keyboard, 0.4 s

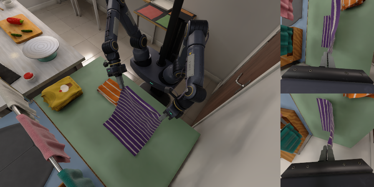R -61 651 434, 30 67 -67, 59 42 69, 2. L 157 648 247, -45 88 -15, 60 42 68, 2. Base. Camera 1747, 6 86 51, 100 -7 0

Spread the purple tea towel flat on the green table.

R> d31 f32 w37 i4 l4 x2 L> d32 f32 w37 i4 l4 z2
